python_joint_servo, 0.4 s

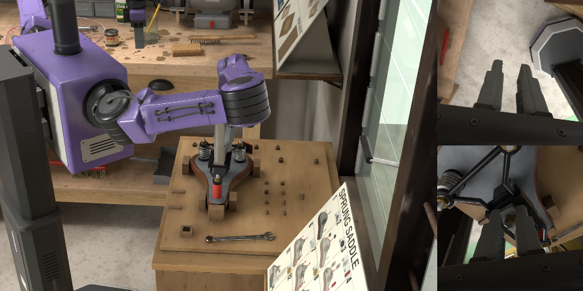R joints 120 52 59 123 78 104 5, 372 -203 937, -22 -10 -97, 42 -91 0, 19. L joints 151 77 43 118 67 118 -28, 412 347 1036, 0 0 -100, -42 -91 0, 21. Torso joints 723. Base. Camera -404 -1330 1793, 47 70 -53, 83 -56 1
right.servo_j([2.087, 0.915, 1.022, 2.141, 1.356, 1.809, 0.090])
right.gripper.move(0.019)
left.servo_j([2.637, 1.345, 0.745, 2.066, 1.161, 2.064, -0.489])
left.gripper.move(0.021)
torso.move(0.723)
base.move(0.000, 0.000, 0.000)

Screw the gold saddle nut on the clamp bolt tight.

right.servo_j([2.202, 0.832, 0.954, 2.299, 1.214, 1.751, -0.758])
base.move(0.000, 0.000, 0.001)
